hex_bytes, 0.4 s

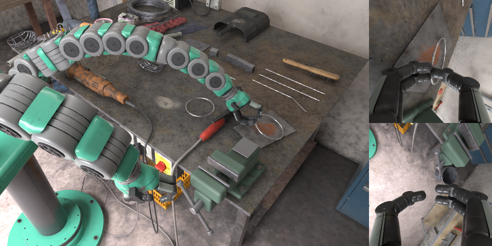R -62 626 381, 33 93 16, 94 -34 3, 16, tips 0 -17 129, 12 16 131, -12 16 131. L 277 792 819, 69 69 -21, 66 -73 -20, 0, tips 0 8 129, 12 -6 130, -12 -5 130. Camera 1716, 0 70 71, 100 0 0

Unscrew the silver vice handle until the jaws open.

8028018018008007FFE0480080080080080080080080080080C74A84193780D803FFF800800800800800800800800800
